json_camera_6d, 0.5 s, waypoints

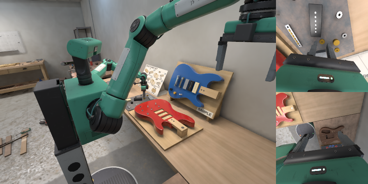R 277 -58 355, 6 91 41, 49 33 -81, 110. L 65 37 1400, 5 91 41, 12 -42 90, 33. Base. Camera 655, -6 -91 -41
{"right": {"position": [0.277, -0.058, 0.355], "rotation": [0.869, -0.252, 0.425, 0.491, 0.333, -0.805], "gripper": 0.110}, "left": {"position": [0.065, 0.037, 1.400], "rotation": [-0.992, 0.001, 0.129, 0.117, -0.416, 0.902], "gripper": 0.033}, "base": [0.000, 0.000, 0.000]}

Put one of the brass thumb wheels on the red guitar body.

{"right": {"position": [0.277, -0.057, 0.355], "rotation": [0.869, -0.253, 0.425, 0.491, 0.333, -0.805], "gripper": 0.110}, "left": {"position": [0.066, 0.061, 1.411], "rotation": [-0.991, 0.002, 0.131, 0.118, -0.416, 0.902], "gripper": 0.033}, "base": [0.000, 0.000, 0.000]}
